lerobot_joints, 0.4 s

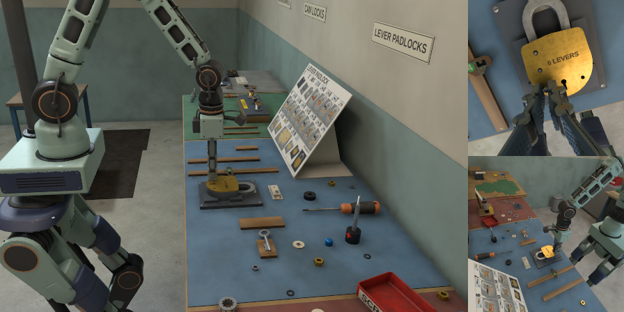R joints -11 22 -18 122 12 37 167, 427 -35 61, 1 1 -100, -4 -100 -1, 7. Torso joints 362. Base. Camera 362 -1042 590, 11 90 -43, 99 -12 1
{"j1.pos": -10.8, "j2.pos": 21.9, "j3.pos": -18.3, "j4.pos": 122.3, "j5.pos": 11.8, "j6.pos": 37.1, "j7.pos": 166.7, "grip.pos": 5, "t1.pos": 362.4, "forward.pos": 0.0, "left.pos": 0.0, "turn_left.pos": 0.0}

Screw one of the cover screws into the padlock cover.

{"j1.pos": -10.7, "j2.pos": 21.9, "j3.pos": -18.2, "j4.pos": 122.3, "j5.pos": 11.7, "j6.pos": 37.1, "j7.pos": 166.3, "grip.pos": 16, "t1.pos": 362.4, "forward.pos": 0.0, "left.pos": -0.2, "turn_left.pos": 0.0}
